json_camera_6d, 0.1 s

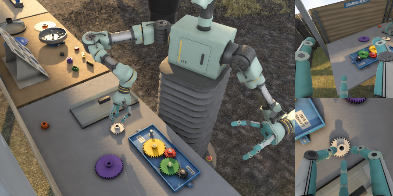R -151 102 1298, -23 89 39, -93 -32 17, 39, tips 0 -28 146, 24 14 146, -24 14 147. L 371 170 957, -93 35 -9, -35 -83 43, 142, tips 0 82 147, 71 -41 147, -71 -41 147. Base. Camera 1042, 2 -73 -68
{"right": {"position": [-0.151, 0.102, 1.298], "rotation": [-0.276, 0.324, -0.905, -0.932, -0.319, 0.170], "gripper": 0.039, "thumb": [0.000, -0.028, 0.146], "index": [0.024, 0.014, 0.146], "middle": [-0.024, 0.014, 0.147]}, "left": {"position": [0.371, 0.170, 0.957], "rotation": [-0.074, -0.438, -0.896, -0.354, -0.828, 0.435], "gripper": 0.142, "thumb": [0.000, 0.082, 0.147], "index": [0.071, -0.041, 0.147], "middle": [-0.071, -0.041, 0.147]}, "base": [0.000, 0.000, 0.000]}

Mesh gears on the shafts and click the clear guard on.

{"right": {"position": [-0.152, 0.106, 1.300], "rotation": [-0.285, 0.356, -0.890, -0.935, -0.310, 0.175], "gripper": 0.039, "thumb": [0.000, -0.027, 0.146], "index": [0.023, 0.014, 0.146], "middle": [-0.024, 0.014, 0.146]}, "left": {"position": [0.371, 0.170, 0.957], "rotation": [-0.074, -0.439, -0.896, -0.354, -0.828, 0.435], "gripper": 0.142, "thumb": [0.000, 0.082, 0.147], "index": [0.071, -0.041, 0.147], "middle": [-0.071, -0.041, 0.147]}, "base": [0.000, 0.000, 0.000]}
